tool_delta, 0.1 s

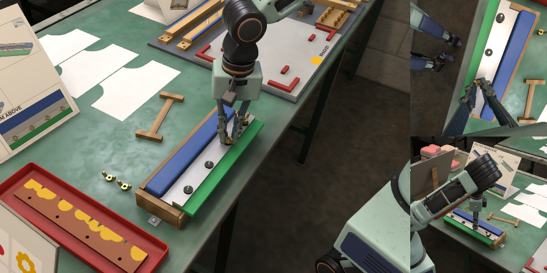R 87 606 624, 0 100 -1, -100 0 -2, 14. Base. Camera 1520, 4 70 71, 100 -5 0

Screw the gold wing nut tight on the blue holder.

R500500500501500558486 B500500500
